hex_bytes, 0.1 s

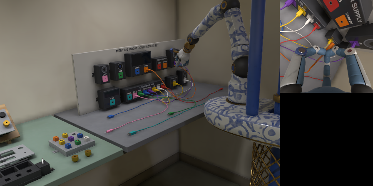R 245 322 1857, -31 76 56, 57 -32 75, 1, tips 0 -9 134, 4 3 130, -8 7 134. Base. Camera 526, -1 26 97, 100 5 0

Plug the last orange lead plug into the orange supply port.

87C80A87484A834794FBF800800800800800800800800800800800800
